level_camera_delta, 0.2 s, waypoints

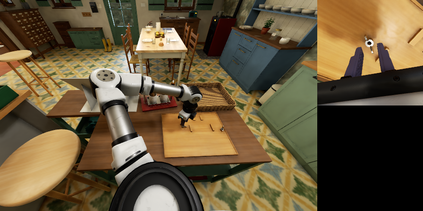R 159 546 373, 0 100 0, 69 0 72, 29. Base. Camera 609, 0 73 68, 100 0 0

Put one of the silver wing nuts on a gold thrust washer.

R500517497
